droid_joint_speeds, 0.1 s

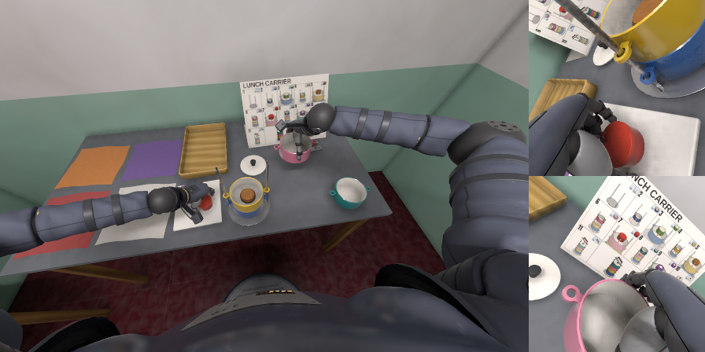R joints 80 49 -92 105 47 -63 66, 589 -195 180, 1 1 -100, 100 3 1, 96, tips 16 -22 117, 22 113 121, 4 110 123, -13 107 121, -28 103 103. L joints 66 54 -105 113 26 -40 47, 473 173 35, 9 11 -99, -77 64 0, 50, tips 15 -2 124, 15 -91 126, 6 -43 74, -10 -40 66, -22 -39 60. Torso joints 736. Base. Head -9 54. Camera 122 -11 657, 58 -9 -81, -15 -99 0

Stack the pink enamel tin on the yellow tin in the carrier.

[0.32, -0.05, 0.17, 0.26, 0.29, -0.46, 0.09, 0.00, 0.000, 0.000, 0.000, 0.000, 0.000, 0.000, 0.000, 0.000, 0.000, 0.003, -0.010, 0.006, 0.000, 0.000, 0.000, -0.01, 0.00, 0.00, -0.01, -0.02, 0.01, 0.01, 0.48, 0.000, 0.000, 0.000, 0.000, 0.000, 0.000, 0.000, 0.000, 0.000, 0.000, 0.000, 0.000, 0.000, 0.000, 0.000, 0.006, 0.000, 0.000, 0.00, 0.00, 0.00]
